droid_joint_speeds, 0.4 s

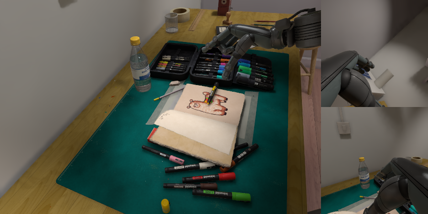R joints -24 50 143 -16 -84 118, 417 -559 230, 70 -9 -71, 16 -95 27, 73, tips 18 -8 148, 18 112 151, 7 52 89, -12 48 79, -25 46 71. L joints -1 28 106 57 -7 53, 648 353 252, 68 -73 0, -72 -67 -20, 114, tips 18 13 147, 25 -124 148, 5 -124 149, -15 -125 145, -33 -123 122. Torso joints 818. Camera 673 -24 589, -9 -72 -68, -97 21 -9

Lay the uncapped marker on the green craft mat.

[-0.46, 0.39, -0.33, -0.09, 0.96, 0.13, 0.50, 0.001, 0.017, -0.001, 0.000, -0.025, 0.000, 0.000, 0.000, 0.000, 0.000, 0.000, 0.000, 0.000, 0.000, 0.000, 0.00, 0.00, 0.00, 0.01, 0.00, -0.01, 0.00, 0.000, 0.000, 0.000, 0.000, 0.000, 0.000, 0.000, 0.000, 0.000, 0.000, 0.000, 0.000, 0.000, 0.000, 0.000, 0.000]
